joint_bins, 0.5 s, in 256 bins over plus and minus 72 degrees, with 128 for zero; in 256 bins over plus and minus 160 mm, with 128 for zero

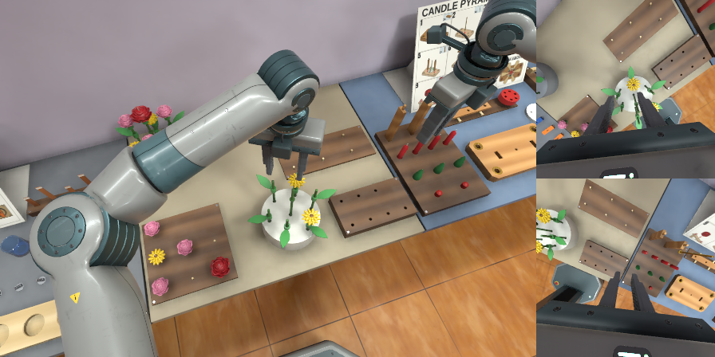R joints 122 51 -110 99 -70 92 26, 591 -344 247, 1 0 -100, 31 -95 0, 26. L joints 99 11 -82 85 97 -99 45, 618 -31 208, 2 -2 -100, -50 -86 0, 55. Torso joints 598. Base. Camera 298 90 793, 47 -12 -88, -29 -96 -2

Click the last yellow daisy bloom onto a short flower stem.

128 128 128 128 128 128 128 52 123 157 127 151 126 130 124 109 127 128 128 128
